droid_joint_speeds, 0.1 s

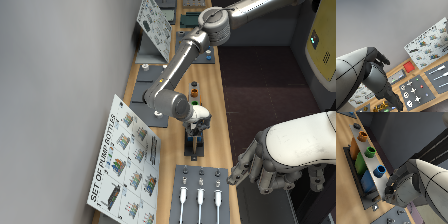R joints 78 1 -87 43 -80 105 22, 507 89 993, 0 0 -100, -81 -58 0, 19, tips 15 31 134, 26 66 135, 7 66 135, -11 43 71. L joints -12 83 54 127 91 -96 29, 414 537 1389, 0 0 -100, -100 0 0, 74, tips 9 10 133, 16 -112 134, 6 -47 80, -11 -44 72. Torso joints 901. Base. Camera 550 769 1760, 6 -71 -70, -100 -4 -4

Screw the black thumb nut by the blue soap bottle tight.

[-0.16, 0.15, 0.21, 0.01, 0.23, -0.14, 0.77, 0.98, 0.012, 0.040, -0.033, -0.004, -0.027, -0.014, -0.002, -0.027, -0.017, 0.000, 0.000, 0.000, 0.00, 0.01, 0.00, 0.01, 0.00, 0.00, 0.02, 0.29, 0.000, 0.000, 0.000, 0.000, 0.000, 0.000, 0.000, 0.000, 0.000, 0.000, 0.000, 0.000, 0.000, 0.000, 0.000, 0.00]
